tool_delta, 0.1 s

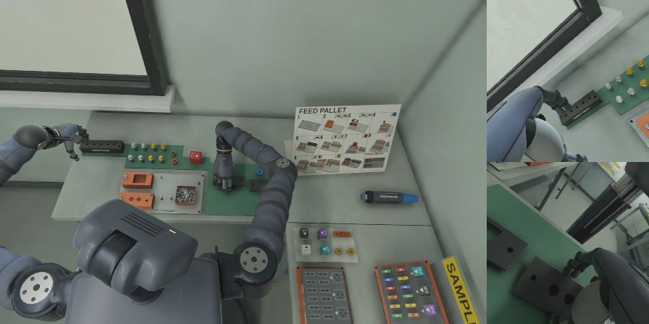R -18 1045 583, 0 100 -7, -1 -7 -100, 65, tips 15 7 124, 24 87 125, 6 87 125, -10 40 66, -21 39 60. L -523 835 587, -1 100 1, -1 1 -100, 69, tips 15 -5 124, 23 -88 126, 6 -89 126, -10 -40 66, -21 -39 60. Camera 1062, 4 84 55, 100 -5 0

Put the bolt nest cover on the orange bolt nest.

R501497500505500500498t500501500m500500500r500500500l500500500 L500500500500500500501t500501500i500499500m500500500r500500500l500500500
